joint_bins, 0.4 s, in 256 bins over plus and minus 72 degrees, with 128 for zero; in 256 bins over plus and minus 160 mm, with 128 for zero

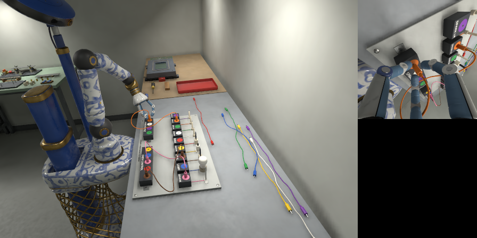R joints -30 -1 32 131 -33 64 132, 290 174 72, 37 -37 -85, 52 -67 52, 26, tips 0 -22 148, 19 6 144, -21 5 144. Torso joints 433. Base. Camera 412 -934 702, 4 85 -52, 99 -9 -7

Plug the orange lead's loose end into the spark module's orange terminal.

139 116 103 123 175 121 64 46 128 128 128 126 131 130 131 130 130 128 128 128 128
